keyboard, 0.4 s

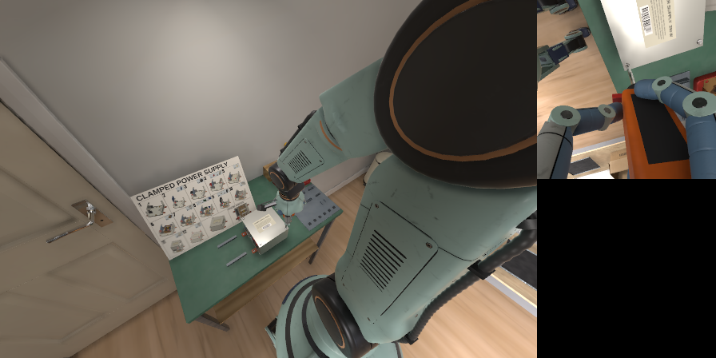R 77 549 345, 12 98 15, 22 -17 96, 30, tips 0 -9 142, 32 -1 143, -12 25 145. Base. Camera 769, 0 73 68, 100 0 0

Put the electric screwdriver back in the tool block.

> a3 r26 w22 e2 x15 middle 0 2 0
